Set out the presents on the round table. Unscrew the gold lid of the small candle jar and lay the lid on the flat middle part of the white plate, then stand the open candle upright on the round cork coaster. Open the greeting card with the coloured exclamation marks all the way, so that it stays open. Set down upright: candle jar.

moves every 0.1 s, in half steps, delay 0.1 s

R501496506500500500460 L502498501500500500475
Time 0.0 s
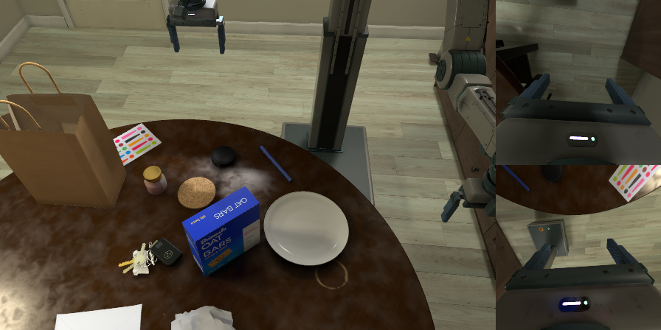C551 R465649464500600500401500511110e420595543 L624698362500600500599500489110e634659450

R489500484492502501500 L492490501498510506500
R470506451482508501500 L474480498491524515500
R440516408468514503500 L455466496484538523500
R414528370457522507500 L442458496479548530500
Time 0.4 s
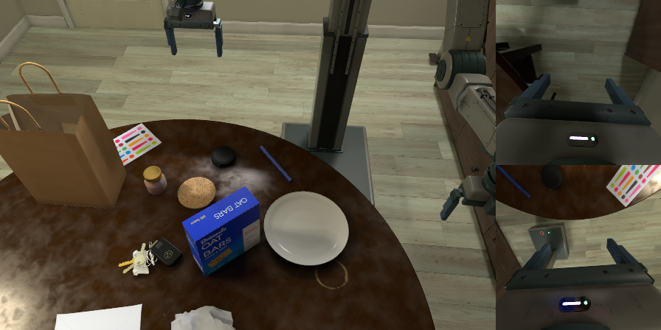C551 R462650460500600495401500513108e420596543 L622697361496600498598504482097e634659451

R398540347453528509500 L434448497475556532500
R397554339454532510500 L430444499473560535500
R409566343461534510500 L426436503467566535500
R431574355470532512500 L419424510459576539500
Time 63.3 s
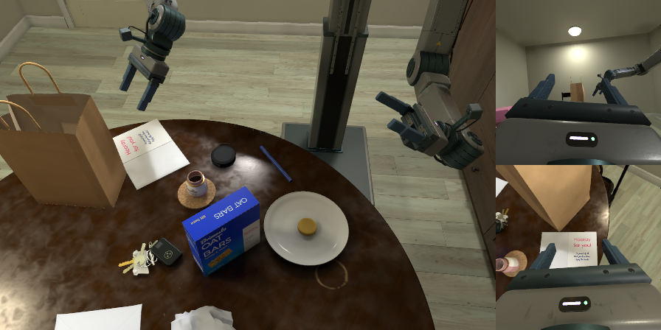C551 R419667439447574459439500579091e425618549 L566636391414450509501516599090e626677475

hold
hold
hold
hold
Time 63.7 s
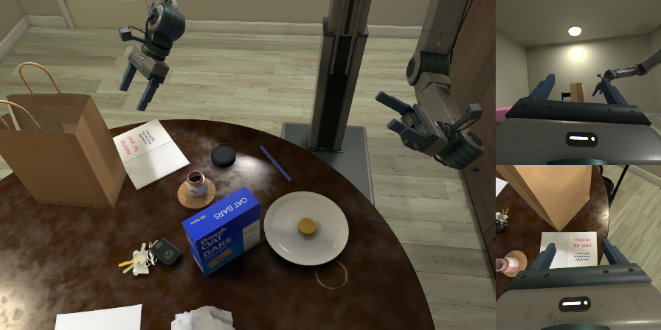C551 R419667439447574459439500579091e425618549 L566636391414450509501516599090e626677475

hold
hold
hold
hold
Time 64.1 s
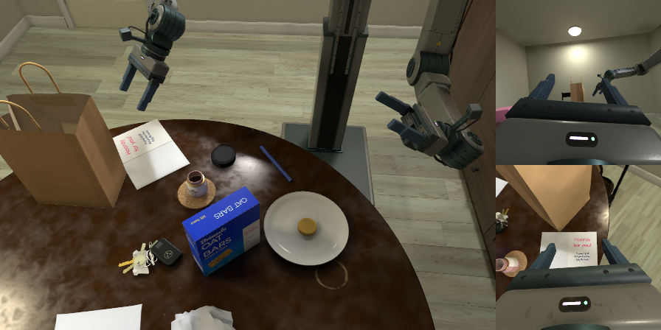C551 R419667439447574459439500579091e425618549 L566636391414450509501516599090e626677475

done
